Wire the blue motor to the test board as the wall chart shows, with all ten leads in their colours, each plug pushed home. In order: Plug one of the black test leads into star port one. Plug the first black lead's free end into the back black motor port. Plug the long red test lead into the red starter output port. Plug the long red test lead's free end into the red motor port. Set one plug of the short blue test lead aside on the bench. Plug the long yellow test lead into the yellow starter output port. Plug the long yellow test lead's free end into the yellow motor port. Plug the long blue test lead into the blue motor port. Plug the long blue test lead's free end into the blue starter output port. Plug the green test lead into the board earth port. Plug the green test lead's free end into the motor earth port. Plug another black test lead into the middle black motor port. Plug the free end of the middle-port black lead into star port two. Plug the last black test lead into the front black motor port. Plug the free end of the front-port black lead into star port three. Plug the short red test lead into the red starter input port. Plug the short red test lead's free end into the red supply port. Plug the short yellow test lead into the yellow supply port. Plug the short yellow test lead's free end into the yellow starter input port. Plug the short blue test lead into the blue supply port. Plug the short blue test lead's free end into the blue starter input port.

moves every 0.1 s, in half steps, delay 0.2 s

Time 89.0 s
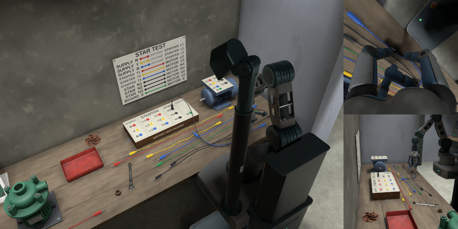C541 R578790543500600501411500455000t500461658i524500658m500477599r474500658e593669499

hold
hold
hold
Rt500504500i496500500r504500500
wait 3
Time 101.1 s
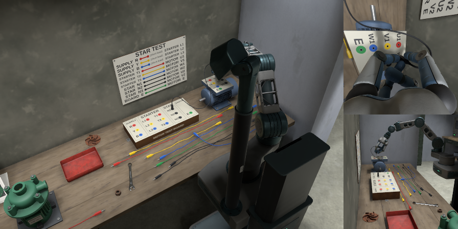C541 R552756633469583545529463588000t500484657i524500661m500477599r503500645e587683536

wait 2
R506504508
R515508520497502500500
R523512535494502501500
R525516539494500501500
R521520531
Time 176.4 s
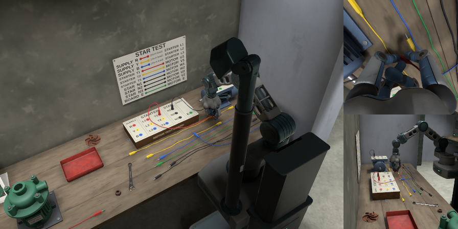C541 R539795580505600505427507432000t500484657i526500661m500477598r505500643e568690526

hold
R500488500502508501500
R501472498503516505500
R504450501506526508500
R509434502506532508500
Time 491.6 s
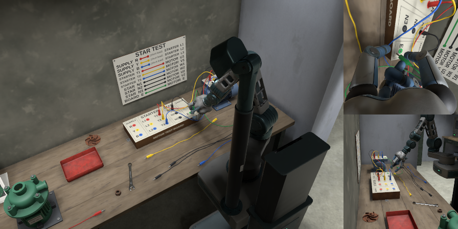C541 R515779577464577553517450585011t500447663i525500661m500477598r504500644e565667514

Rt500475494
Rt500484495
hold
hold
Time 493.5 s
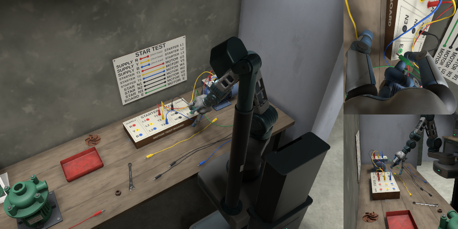C541 R515779577464577553517449585053t500404656i525500661m500477598r504500644e565667515

R479518532518500491500
R487518525514500493500
R493516518
R499512510
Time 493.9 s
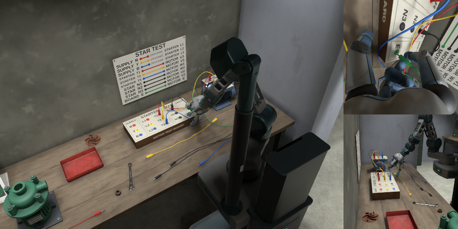C541 R512782583468573561514440579054t500404656i525500661m500477598r504500644e557671518

R501510508
R501508506
R501506506
R502506504
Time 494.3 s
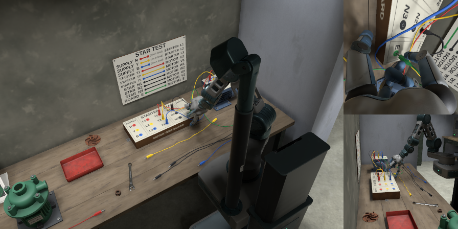C541 R511785585469572562513439578054t500404656i525500661m500477598r504500644e553674520

R502508504
R500508503
R500508500
hold
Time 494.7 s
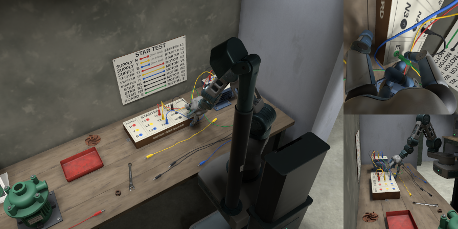C541 R512786586469572562513439578054t500404656i525500661m500477598r504500643e553675522

hold
R500504500
hold
hold
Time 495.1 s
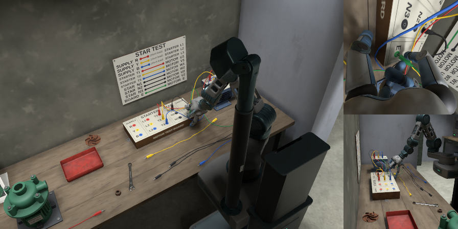C541 R511787586469572562513439578054t500404656i525500661m500477598r504500644e552675522

hold
hold
hold
hold
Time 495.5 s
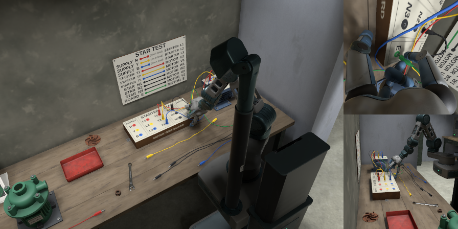C541 R511787586469572562513439578054t500404656i524500661m500477598r504500644e552675522

hold
hold
hold
hold
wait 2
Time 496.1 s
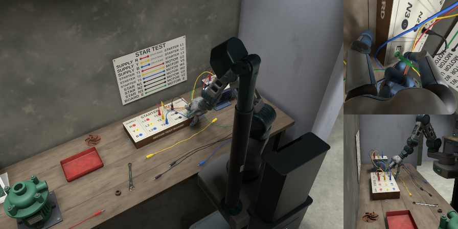C541 R511787586469572562513439578054t500404656i524500661m500477598r504500644e552675522

hold
hold
hold
hold
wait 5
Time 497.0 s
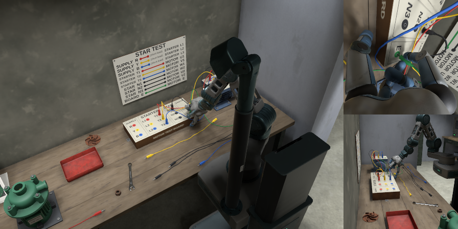C541 R512787586469572562513439578054t500404656i523500660m500477598r504500644e552675522

hold
hold
hold
hold
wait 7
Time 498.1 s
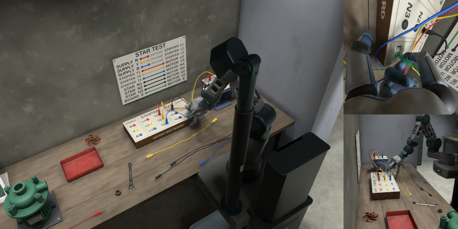C541 R511787586469572562513439578054t500404656i522500660m500477598r504500643e552675522

hold
hold
hold
hold
R501502498509500502500
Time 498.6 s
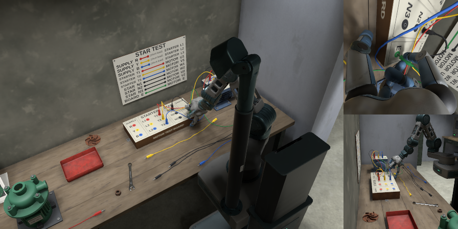C541 R512787586469572562513439578054t500404656i522500660m500477598r504500643e552675522

R501500498517498504500
R501502498513490503500
R502502501506482502500
R502502504502478501500
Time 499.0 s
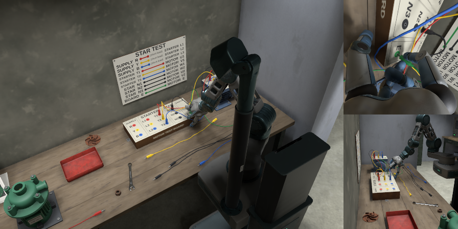C541 R512787586467568566514435574054t500404656i522500660m500477598r504500644e550677522

R500502503500480500500
R499502502500496500500
R498502499500516500500
R497504495498528499500
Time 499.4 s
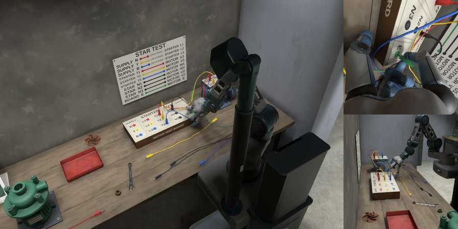C541 R512787586458566563504433574054t500404656i524500661m500477598r504500643e555677525

R497504495498532499500
R497502497500530500500
R497502497501524498500
R497502500501506498500
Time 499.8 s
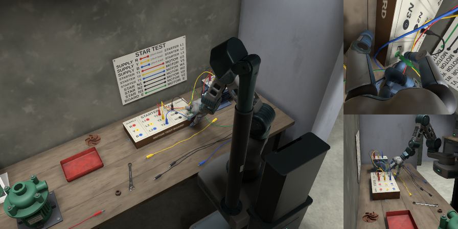C541 R512787585469567568516433573054t500404656i525500661m500477598r504500644e547677522

R500504503500490500500
R502504504500484500500
R502502504500486500500
R500502503500490500500
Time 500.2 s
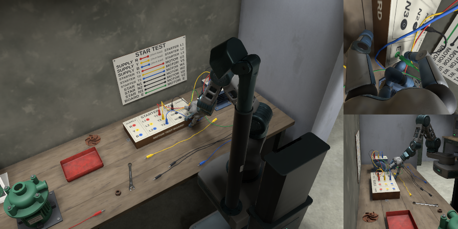C541 R512787585472566570520433572054t500404656i525500661m500477598r504500643e543678520

hold
hold
hold
R500502503500492500500
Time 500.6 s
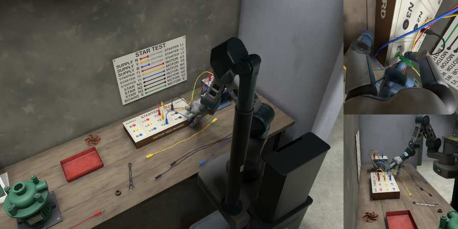C541 R512787585467566568515433573054t500404656i525500661m500477598r504500643e547677522

R502504504500482500500
R502504504500474500500
R502504504498472499500
R501504506498476499500
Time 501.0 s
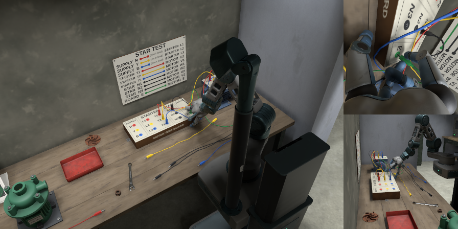C541 R512787586463566566510433573054t500404656i525500661m500477598r504500643e550677524

R500504503500484500500
R500506500499502502500
R500506497497520500500
R497506495498528499500
